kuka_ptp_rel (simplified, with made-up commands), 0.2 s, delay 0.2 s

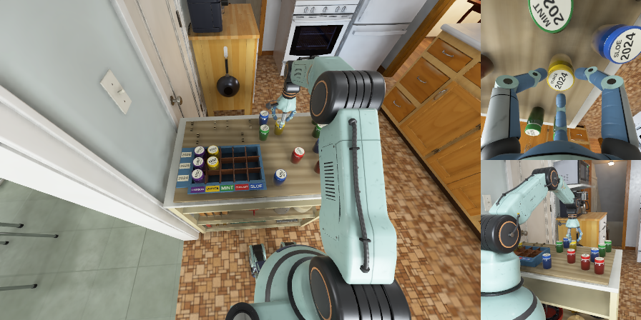R joints 4 48 62 0 63 11, 628 -46 97, 0 0 -100, 96 -27 0, 51, tips 0 -33 147, 29 17 147, -29 17 146. Torso joints 278. Base. Head -4 58. Camera 42 205 684, 53 -4 -85, -7 -100 0

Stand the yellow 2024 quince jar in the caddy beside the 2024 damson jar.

PTP_REL {A1 -0.02, A2 0.16, A3 -0.16, A4 0.00, A5 0.02, A6 0.02}
GRIP(41.7)
SET_thumb({thumb_x 0.0, thumb_y -0.2, thumb_z 0.1})
SET_index({index_x 3.1, index_y 1.9, index_z -0.9})
SET_middle({middle_x 1.2, middle_y -0.7, middle_z 0.5})
